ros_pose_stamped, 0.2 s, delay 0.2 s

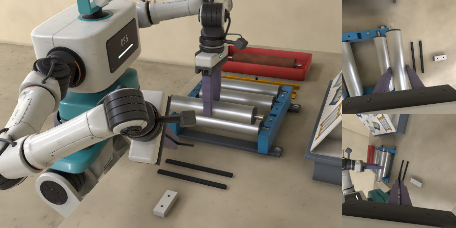R 400 -346 235, 0 71 -71, 0 -71 -71, 5. L 409 -33 144, -1 -12 -99, -12 -99 12, 49. Base. Camera 677 -1054 755, -31 80 -51, 95 32 -8
right_pose: {position: {x: 0.4003, y: -0.3458, z: 0.2348}, orientation: {x: -0.924, y: -0.002, z: 0.000, w: 0.382}}
right_gripper: {position: 0.0047}
left_pose: {position: {x: 0.4086, y: -0.0332, z: 0.1438}, orientation: {x: 0.996, y: -0.061, z: -0.002, w: 0.060}}
left_gripper: {position: 0.0495}
base: {forward: 0.0000, left: 0.0000, turn_left: 0.000}

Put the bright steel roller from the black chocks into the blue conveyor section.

right_pose: {position: {x: 0.3999, y: -0.3458, z: 0.2354}, orientation: {x: -0.924, y: -0.002, z: -0.001, w: 0.382}}
right_gripper: {position: 0.0004}
left_pose: {position: {x: 0.4239, y: 0.0690, z: 0.1403}, orientation: {x: 0.998, y: -0.062, z: 0.000, w: 0.005}}
left_gripper: {position: 0.0395}
base: {forward: -0.0001, left: 0.0000, turn_left: 0.000}
